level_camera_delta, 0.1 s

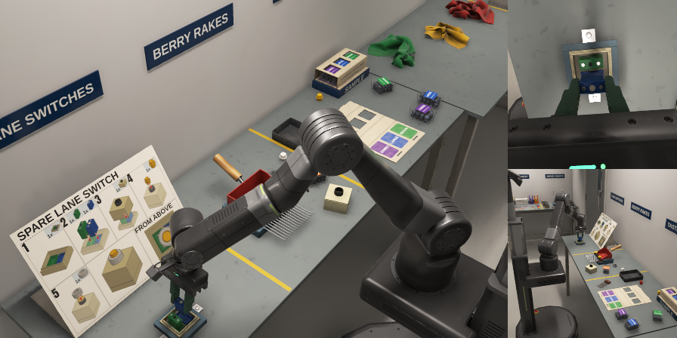R -174 1107 783, -13 98 -16, -76 0 65, 33. Base. Camera 1183, 0 66 75, 100 0 0

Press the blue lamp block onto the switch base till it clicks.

R500512501500500500468 B500500500
